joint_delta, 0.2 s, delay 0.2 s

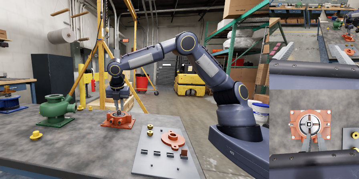R joints -7 49 -33 60 -14 75 103, 563 -402 936, -15 -30 -94, -91 41 1, 16. L joints 40 -38 -16 124 56 80 75, 274 298 1201, 84 -48 -24, -51 -86 -7, 110. Torso joints 479. Base. Camera 682 234 1145, -30 -94 -17, -95 30 2

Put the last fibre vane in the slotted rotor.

R402374569737437400386503 L500500501499500500501500
